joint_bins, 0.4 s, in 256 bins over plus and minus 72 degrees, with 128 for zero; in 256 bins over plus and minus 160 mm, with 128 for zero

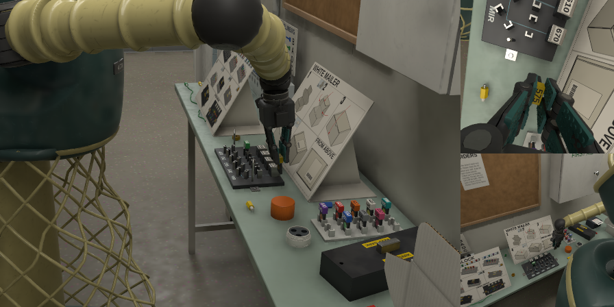R joints 103 23 64 117 85 64 -20, 606 54 962, 10 4 -99, 91 41 11, 12. Torso joints 744. Camera 741 -1324 1532, -17 91 -38, 98 20 2

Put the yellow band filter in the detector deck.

125 111 134 125 133 133 141 1 129
